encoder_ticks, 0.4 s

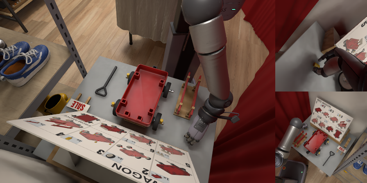R joints 108 14 24 93 65 52 -47, 543 -168 21, 0 -8 -100, 76 -65 5, 13, tips 12 22 104, 13 57 105, 6 37 58, -9 33 53. Torso joints 801. Base. Camera 693 -387 653, -51 3 -86, 7 100 0
3280,2203,2321,3108,2793,2639,1516,13,12,22,104,13,57,105,6,37,58,-9,33,53,801,0,0,2048

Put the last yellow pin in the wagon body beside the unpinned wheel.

3244,2112,2332,2995,2945,2734,1287,13,12,21,104,12,57,105,6,37,61,-9,33,54,801,0,0,2048
